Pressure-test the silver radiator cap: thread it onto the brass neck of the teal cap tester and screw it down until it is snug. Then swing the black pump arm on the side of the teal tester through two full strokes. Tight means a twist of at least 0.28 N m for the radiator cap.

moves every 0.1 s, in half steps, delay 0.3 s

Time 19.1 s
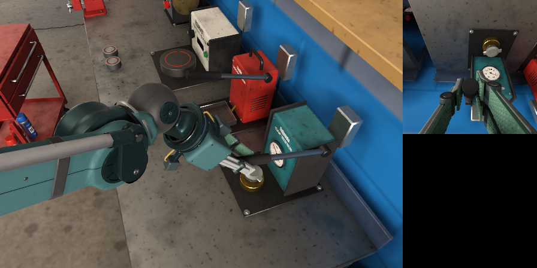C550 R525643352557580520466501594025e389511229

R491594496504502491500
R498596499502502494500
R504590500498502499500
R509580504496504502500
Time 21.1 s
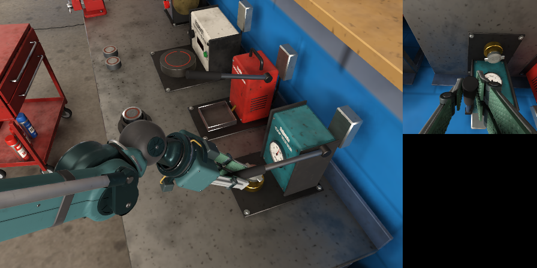C550 R522656351562575522466501594025e395510234

hold
R504496500
hold
hold
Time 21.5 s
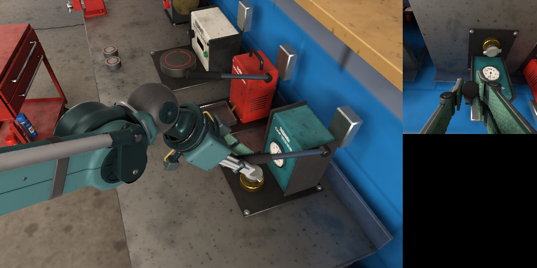C550 R524643352557579521465501594024e389511229

R504498500501504498531
hold
hold
hold
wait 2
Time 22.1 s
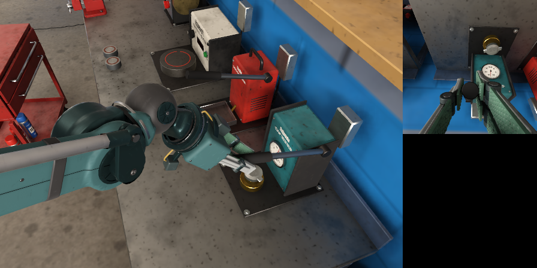C550 R525642352558578521466501594024e389511228

R498498499
hold
R497498498500500500533
R489490495
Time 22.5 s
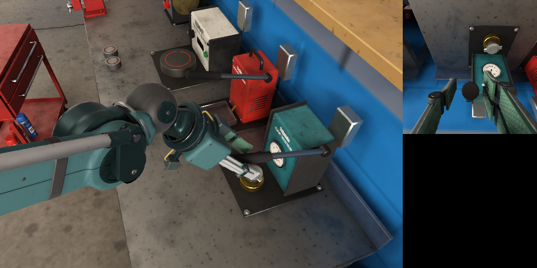C550 R525642352559578520467500594056e389511229

R477480492500500500540
R459466486500500500533
R445456479500500500540
R434448477502500501533
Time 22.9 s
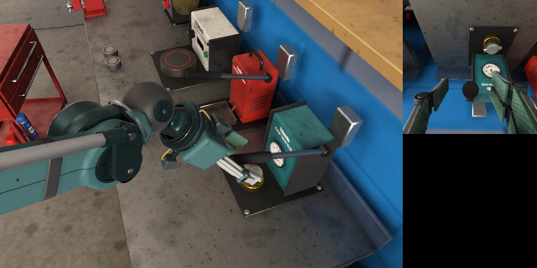C550 R523641352559578520467500594096e388511227

R434446477501500503531
R435448475
R446456480
R461470487
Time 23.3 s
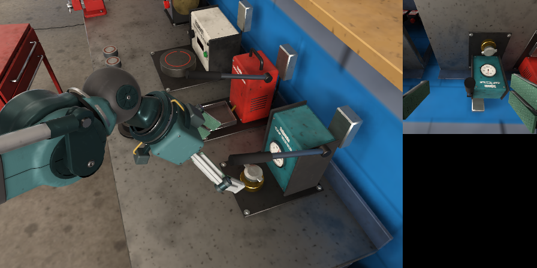C550 R510630347558579520467500595162e379516211

R478484493
R491494496
hold
hold
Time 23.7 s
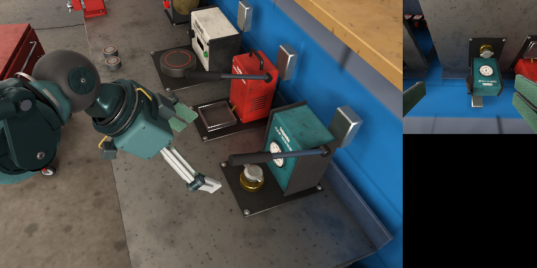C550 R500621343558579520467500595164e374523196

hold
hold
hold
hold
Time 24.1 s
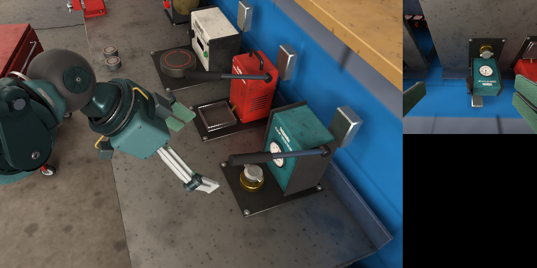C550 R499621343558579520467500594164e373524194

hold
hold
hold
hold
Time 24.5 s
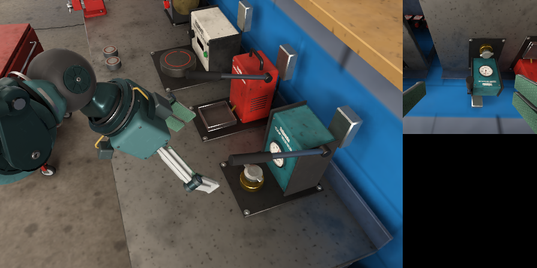C550 R499621343558579520467500594164e373524194

done
